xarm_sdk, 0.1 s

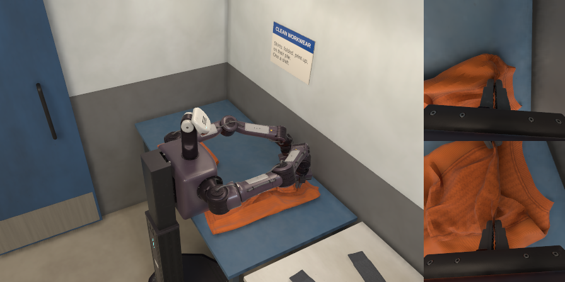R 648 -85 856, 9 15 -98, 91 -41 2, 3. L 716 42 847, 22 -26 -94, 90 -33 30, 3. Base. Camera -459 -1181 2237, 38 72 -58, 88 -48 -1
right.set_servo_cartesian([647.9, -85.4, 856.4, 179.0, -10.0, 65.8])
right.set_gripper_position(22)
left.set_servo_cartesian([716.1, 42.3, 846.6, 162.5, 9.2, 67.1])
left.set_gripper_position(24)
base.move(0.0, 0.0, 0.0)

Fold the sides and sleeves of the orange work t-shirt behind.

right.set_servo_cartesian([650.0, -91.0, 841.5, 178.8, -10.0, 65.9])
right.set_gripper_position(0)
left.set_servo_cartesian([718.6, 37.9, 831.5, 162.3, 9.2, 67.1])
left.set_gripper_position(44)
base.move(0.2, 0.0, 0.0)
